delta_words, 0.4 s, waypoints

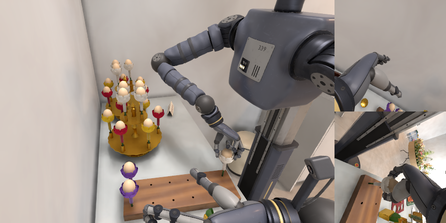R 250 536 537, -4 91 -42, 100 1 -9, 49, tips 16 14 124, 23 79 125, 6 79 125, -10 41 60, -21 40 54. L 23 284 197, -74 16 65, 67 10 74, 96, tips 15 12 123, 21 -106 124, 4 -106 125, -13 -107 122, -28 -104 102. Base. Camera 691, 2 53 85, 100 -3 0

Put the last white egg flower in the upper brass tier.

R left 29 up 36 away 26 cw 8 close 17t499506499i500498500m500494499r499501499l500501499 L right 0 B500500500
